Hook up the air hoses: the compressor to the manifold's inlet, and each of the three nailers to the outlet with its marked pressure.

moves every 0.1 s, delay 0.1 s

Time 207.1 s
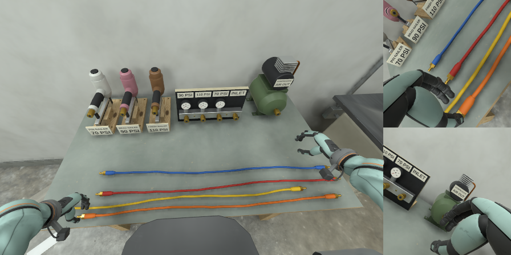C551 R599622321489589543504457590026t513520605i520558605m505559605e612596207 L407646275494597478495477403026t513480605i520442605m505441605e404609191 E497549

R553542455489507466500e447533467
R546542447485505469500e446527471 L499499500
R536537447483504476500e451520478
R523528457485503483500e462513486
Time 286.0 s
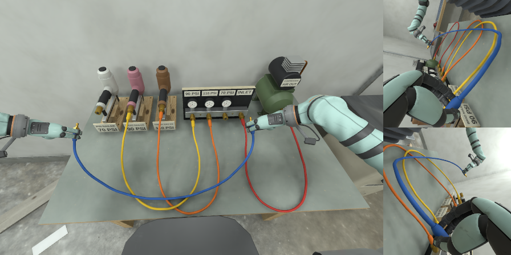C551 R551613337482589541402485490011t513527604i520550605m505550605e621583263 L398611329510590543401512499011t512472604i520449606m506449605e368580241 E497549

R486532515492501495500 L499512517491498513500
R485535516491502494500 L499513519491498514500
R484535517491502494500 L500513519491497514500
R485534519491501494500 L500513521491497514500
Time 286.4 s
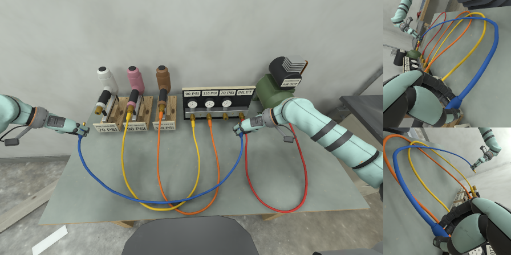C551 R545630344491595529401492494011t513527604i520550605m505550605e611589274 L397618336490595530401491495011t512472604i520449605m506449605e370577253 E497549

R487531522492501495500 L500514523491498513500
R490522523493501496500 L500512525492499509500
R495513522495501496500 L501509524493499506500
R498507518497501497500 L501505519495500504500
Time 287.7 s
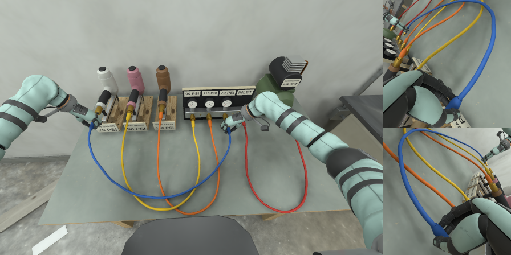C551 R540642357499599515400500496011t513527604i520550605m505550605e595591289 L396626351473595514404474496011t512472604i520449605m506449605e381577274 E497549

hold
hold
R500498498
hold
R500499502 L500498502
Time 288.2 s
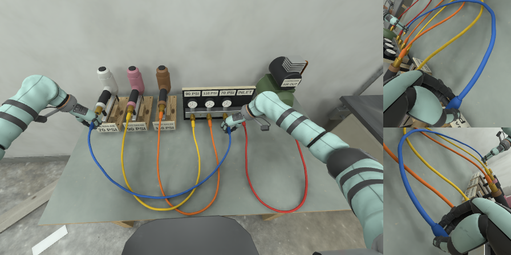C551 R540642357499599516400500496011t513527604i520550605m505550605e595590289 L396626351473595514404474496011t512472604i520449605m506449605e381577274 E497549

R500499508501500500500 L499498508500501499500
R500499512502499500500 L499498512
R500500514 L499498514501501500500
R500499513 L500498513
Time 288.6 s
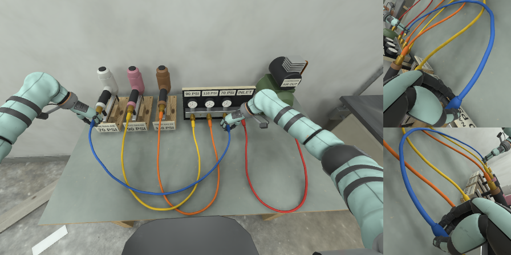C551 R540642362499599517400500495011t513527604i520550605m505550605e591590292 L396626356475596515403475497011t512472604i520449605m506449605e385576279 E497549

R500498510 L500498510
R500498506 L500498505
hold
hold
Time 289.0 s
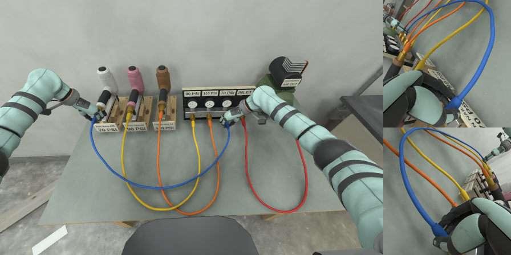C551 R540642366499599517400500495011t513527604i520550605m505550605e588589295 L395626359475595516403475497011t512472604i520449605m506448605e388576283 E497549

hold
hold
hold
R501498501t503528487i497485494m499486493 L500498502t503470485i497517493m499514493
R501499504t506541474i496478489m498479487 L500498504500500501500t506458473i496524488m498521488
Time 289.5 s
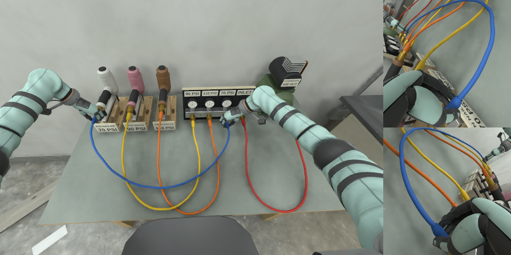C551 R540642366499599517400500495011t513527604i520550605m505550605e588589295 L395626360474595516403475497011t512472604i520449605m506448605e388576283 E497549

R500499507501500495500t506542472i496477488m498478486 L500498507500500505500t506457471i496525487m498522487
R500498510501500489500t506542472i496475488m498477486 L500499510500500510500
R500499510501500485500i496475487 L501500509499500515500
R499499508501501483500 L502498508499500518500
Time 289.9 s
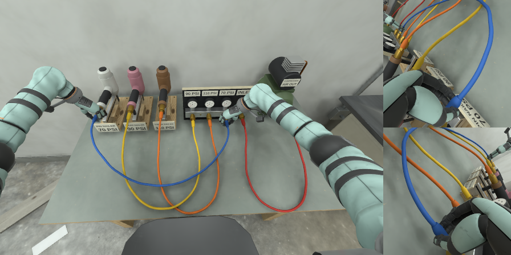C551 R540642369510598518401511494009t514529604i519551605m506550605e584586300 L395626363465592515406465498009t513470604i520448606m506448605e391574287 E497549

R499499508501501482500 L501499508500500519500
R500499508501500481500 L501500508500500519500t507458470
R499500508501500480500 L501500508499499519500
R499500507501501480500 L501500508499499519500
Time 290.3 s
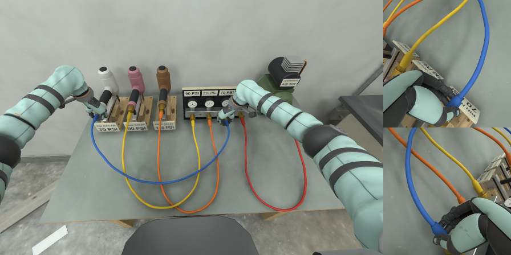C551 R539642371536592519407537494009t515529604i521551605m506551605e578582306 L395626364441579514420440499009t514470604i521448606m506448605e394573291 E497549

R499500507502501481500 L501500508500500519500
R500500507502500484500 L501500507500500517500
R502498506501500497500 L499498505501500504500
R504497506500501510500 L497496505501500489500
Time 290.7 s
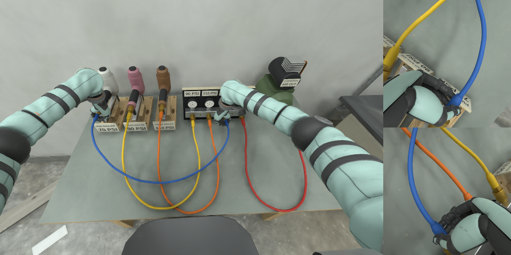C551 R539642371556581520418558495009t515529604i521551605m506551605e573580307 L396626365424563513436423500009t515469604i521448606m505448605e397573293 E497549

R505497506500501516500 L496496506501499483500
R505497507500500518500 L496497506502499482500
R505498507500500519500 L496497506502500482500
R505498507500501519500 L497497506502499481500
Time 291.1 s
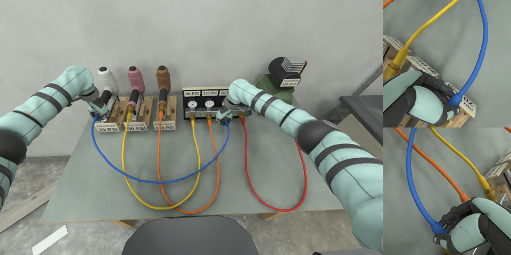C551 R539642371535592519407536495009t515529603i521551606m507551606e579583304 L395626365442580514419441499009t515468603i521446606m506446606e394573291 E497549

R505498507499501519500 L497497506502499481500
R505499507499500519500 L497498506501499481500
R504499507500500516500 L497498506501499484500
R504500507500501513500 L498498507501500487500
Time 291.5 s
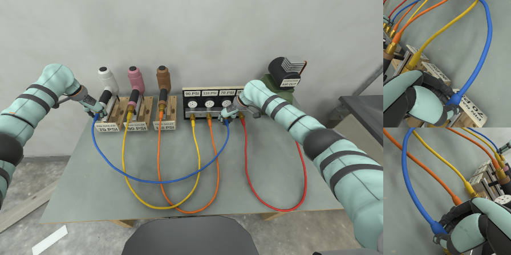C551 R540642372508598518401509494009t515530603i521551606m507551606e582587301 L395626365466593515406466498009t515468603i521446606m506446606e394574291 E497549

R503500507500501508500 L499498507501500492500
hold
hold
L500499506
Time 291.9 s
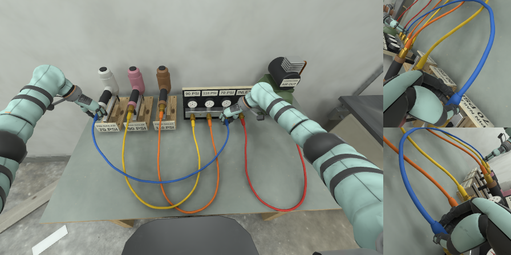C551 R540642372499598517400500494009t515530603i521551606m507551606e582588301 L394626365475595515403474498009t515467603i521446606m506446606e395573292 E497549

R502499503 L501499502
R502499499 L501498498
R502499497 L501498497
R502499496 L501498496500499500500
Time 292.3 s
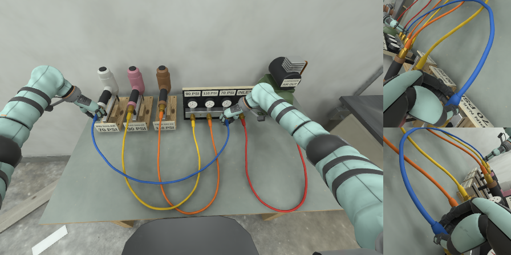C551 R540642369499598517400500495009t514530603i521551606m506551606e585588297 L395626363474595515403474498009t514468603i521446606m505446606e392574287 E497549

R502499495 L501498495
R502499495
R502499495
hold
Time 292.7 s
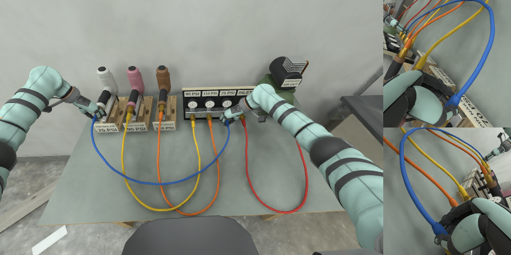C551 R540642368499598518400500495009t513530603i520551606m506551606e587589295 L395626361474595515403474498009t513468603i521446606m505446606e391575284 E497549

hold
R502499496t504523490i497486495m499486494 Lt503477489i497515495m500514494
R502499497t501500500i500499500m500499500 L501498497t501500500i500501500m500501500
Rt500499500i500501500m500501500 Lt500501500i500499500m500499500
R501497496t500499500i500501500m500501500 L501496496t500501500i500499500m499499500
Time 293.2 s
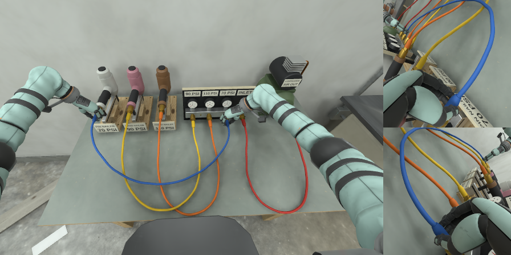C551 R540642368499598518400500495012t513528604i520553606m506553607e587589295 L395626362474595515403475497012t513469603i520445607m505445606e391575285 E497549

R501490494t500499499i500502499m500501499 L502488493501500500500t500501499i500498499m500498499
R503482491501501501500t500498499i500502499m500502499 L504480488502499498500t501502499i500498499m500498499
R506475482505503502500t500492500i500507499m499507499 L500480479506497495500t500510500i500493499m500493499
R509471474508504504500t500487501i500512500m499512499 L495483471511496491500t500516502i500489500m500488500
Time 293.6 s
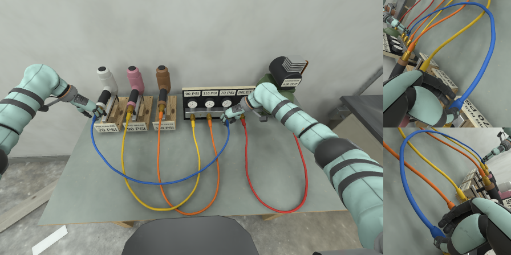C551 R541637365499598519400499496016t513526603i520555605m506555606e594588291 L395620358476595518403477495016t513471603i520443606m505443606e383575277 E497549

R511473470511505505500t500483501i500516500m499515499 L491488467514496489500t500519502i500486500m500485500
R512478469512506505500t500481501i500517500m500517500 L488495469514496489500t500520501i500484500m500483500
R513482470512506506500t500481501i500518500m500517500 L488498471513496489500t500520500i500483499m500482499
R513484472512505506500t500482500i500515500m500516500 L488499472513496489500t500518499i500485499m500485499
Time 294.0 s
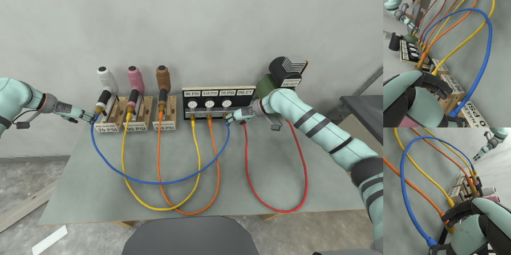C551 R546626354495593536400493504052t512508604i520573606m505572605e611589275 L392617346489593536401494486054t513492605i520426606m505425606e372580256 E497549

R513485473512506505500 L488500473514496489500m500492500
R512485473512506505500 L489500473514495490500t500506500
R510486476511505505500 L491499476511496492500i499500500
R509489480508504504500 L492499481509497493500
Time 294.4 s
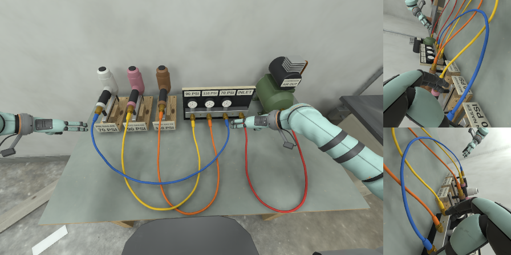C551 R551620343492584553402484511079t512493604i520585605m505585605e619590257 L387617335499584554403512480081t513507604i521414605m505414606e371586236 E497549

R507493486506502503500 L494500487507498495500
R504495492504501501500 L497500491504499497500
R502497496502501501500 L499499495502499498500
hold
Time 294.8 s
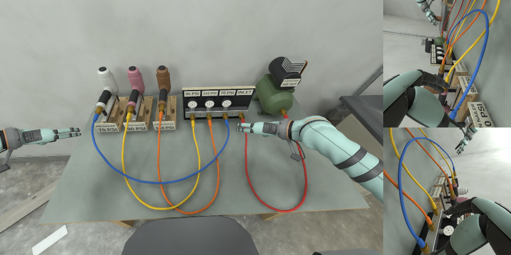C551 R553617338491579560403479512080t512493604i520585605m505585605e621590251 L385617330504579561404521479080t513507604i520415605m505414606e372590230 E497549

hold
hold
L500498499
hold
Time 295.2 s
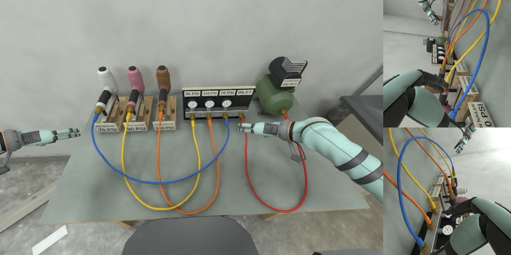C551 R553617338490579560403479513080t512493604i520585605m505585605e621590251 L385617330504579561405521478080t513507604i520415605m505414606e372590230 E497549

hold
hold
hold
hold
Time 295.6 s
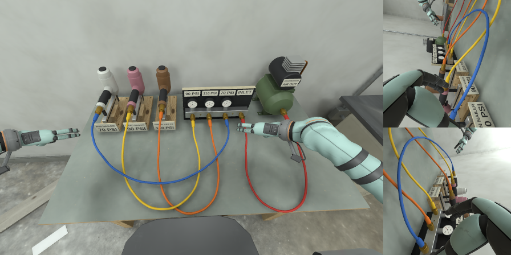C551 R553617338490579560403479513080t512493604i520585605m505585605e621590251 L384617330504579561405521478080t513507604i520415605m505414606e372590230 E497549

hold
hold
hold
hold
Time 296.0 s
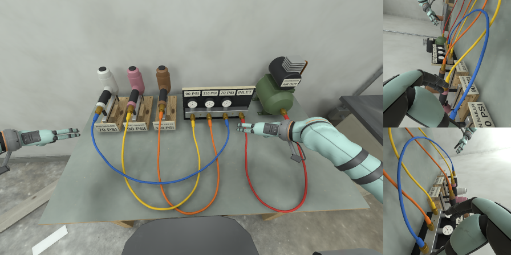C551 R553617338490579560403479513080t512493604i520585605m505585605e621590251 L384617330504579561405521478080t513507604i520415605m505414606e372590230 E497549

done
